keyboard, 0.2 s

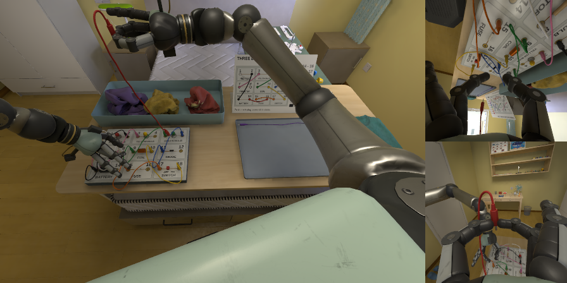R -224 165 412, -97 -1 -26, -26 0 97, 5, tips 0 -13 129, 23 83 143, 0 9 130, -23 82 143. L -338 510 331, 44 86 24, -49 0 87, 22, tips 0 21 145, 23 -103 129, 0 -19 146, -23 -103 129. Base. Head -19 54. Camera 685, 0 81 58, 100 0 0

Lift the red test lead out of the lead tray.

R> a13 f1 s3 x5 L> a1
